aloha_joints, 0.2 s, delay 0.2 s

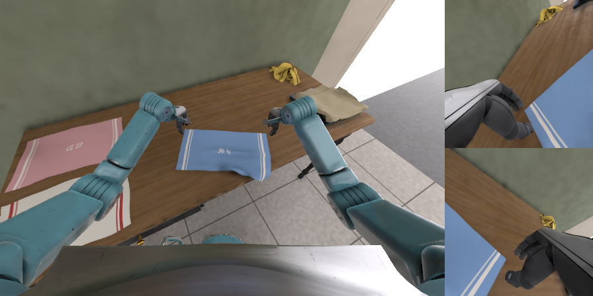R joints 37 19 -24 95 12 -81 28, 577 -215 883, 1 0 -100, 100 -6 1, 36, tips 15 22 124, 21 72 125, 4 73 125. L joints 41 17 -30 90 16 -79 25, 588 171 883, 0 0 -100, -100 7 0, 36, tips 15 -21 125, 21 -72 125, 5 -73 125. Torso joints 323. Base. Head 0 55. Camera 135 0 1367, 57 0 -82, 0 -100 0
[0.720, 0.301, -0.515, 1.577, 0.285, -1.377, 0.439, 0.38, 0.015, -0.021, 0.125, 0.021, -0.072, 0.125, 0.005, -0.073, 0.125, 0.639, 0.338, -0.420, 1.659, 0.217, -1.418, 0.488, 0.38, 0.015, 0.022, 0.124, 0.021, 0.072, 0.125, 0.004, 0.073, 0.125, 0.323, 0.000, 0.000, 0.000, -0.001, 0.960]

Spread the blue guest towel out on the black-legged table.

[0.756, 0.246, -0.539, 1.380, 0.252, -1.233, 0.416, 0.38, 0.015, -0.021, 0.124, 0.021, -0.072, 0.125, 0.005, -0.073, 0.125, 0.652, 0.281, -0.459, 1.527, 0.157, -1.321, 0.507, 0.38, 0.015, 0.022, 0.124, 0.021, 0.073, 0.125, 0.004, 0.072, 0.125, 0.323, 0.000, 0.000, 0.000, -0.001, 0.959]
